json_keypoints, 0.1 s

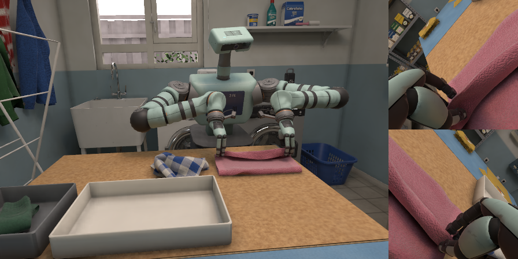R 507 -95 860, 7 -1 -100, 100 -7 7, 2, tips 13 29 105, 18 45 106, 2 42 107. L 533 133 859, 7 -1 -100, -100 7 -7, 2, tips 14 -33 103, 17 -54 103, 1 -42 107. Base. Camera 1302 -261 1161, -96 9 -25, 10 100 -2
{"right": {"points": [498.9, -93.4, 979.8, 495.9, -93.8, 859.3, 517.6, -95.2, 860.7], "thumb": [12.7, 28.9, 104.9], "index": [18.0, 44.6, 106.0], "middle": [1.9, 42.0, 106.9]}, "left": {"points": [524.7, 134.1, 979.2, 521.6, 134.1, 858.7, 543.6, 132.6, 860.2], "thumb": [13.5, -32.9, 103.4], "index": [17.3, -53.7, 103.4], "middle": [1.1, -41.6, 107.0]}, "base": [0.0, 0.0, 0.000]}

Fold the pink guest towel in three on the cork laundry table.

{"right": {"points": [498.8, -93.4, 979.8, 486.1, -93.2, 858.7, 527.3, -96.0, 861.5], "thumb": [12.7, 16.9, 104.4], "index": [18.0, 61.1, 105.9], "middle": [2.3, 61.8, 106.4]}, "left": {"points": [524.7, 134.3, 979.2, 510.2, 135.0, 858.0, 555.0, 132.0, 860.9], "thumb": [12.6, -16.4, 104.4], "index": [17.3, -66.9, 105.4], "middle": [2.5, -60.9, 106.0]}, "base": [0.1, 0.0, 0.000]}
